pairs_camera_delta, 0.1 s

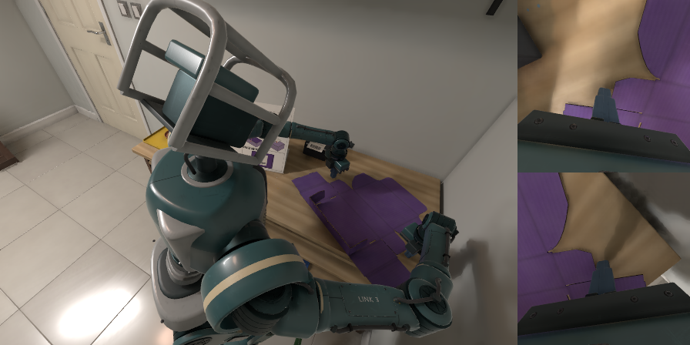R 521 281 800, 10 65 75, 43 66 -62, 0. L 343 11 1062, 10 66 75, 42 65 -63, 0. Base. Camera 776, 3 -71 -71

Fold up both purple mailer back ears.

R: position x=+0 y=+2 z=+2 | L: position x=+0 y=+4 z=+2 rotation rx=+0.0 ry=-0.4 rz=-0.4 grip=+1
